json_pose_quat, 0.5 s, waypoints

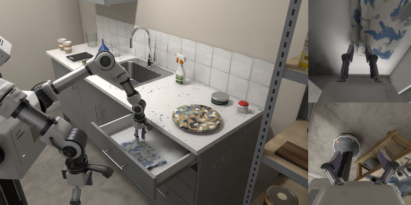R 470 -284 1059, 0 0 -100, 0 -100 0, 96. L 552 385 803, 0 0 -100, -71 -70 0, 32. Camera 754 -840 1727, -8 87 -48, 100 9 -1
{"right": {"position": [0.470, -0.284, 1.059], "rotation": [0.000, -1.000, 0.001, 0.002], "gripper": 0.096}, "left": {"position": [0.552, 0.385, 0.803], "rotation": [0.000, -0.922, 0.386, 0.002], "gripper": 0.032}}

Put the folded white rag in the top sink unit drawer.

{"left": {"position": [0.547, 0.381, 0.790], "rotation": [0.000, -0.923, 0.385, 0.001], "gripper": 0.016}}
